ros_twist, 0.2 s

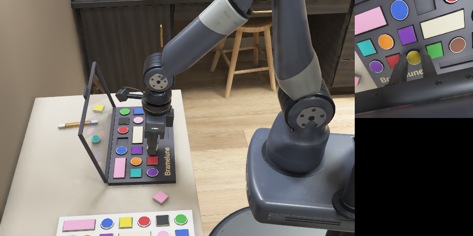R 424 48 29, 12 2 -99, 17 -99 0, 26. Base. Camera 252 829 781, 10 -76 -64, -99 -13 -1

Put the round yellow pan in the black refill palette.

twist: {linear: {x: -0.004, y: 0.001, z: -0.019}, angular: {x: 0.00, y: 0.00, z: 0.00}}
gripper: {position: 0.041}
cmd_vel: {linear: {x: 0.000, y: 0.000}, angular: {z: 0.00}}
